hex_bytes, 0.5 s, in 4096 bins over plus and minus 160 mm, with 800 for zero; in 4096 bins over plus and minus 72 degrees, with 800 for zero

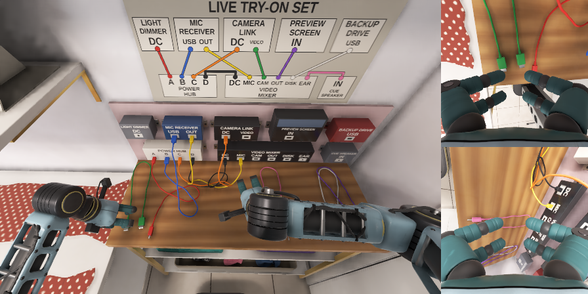R 90 510 242, 4 85 52, -28 -49 83, 29, tips 19 -22 109, 19 22 109, -19 22 109, -19 -22 109. L -301 588 218, 16 97 17, 99 -16 -3, 24, tips 19 21 110, 19 -20 109, -19 -20 109, -19 20 109. Base. Head 0 49. Camera 670, 0 75 66, 100 0 0

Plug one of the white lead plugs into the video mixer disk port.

4AE6D390891A7EBB83BDE800800800800800800800800800800800800801804800800800800C81800800800800800800800800800800800800800800800800800
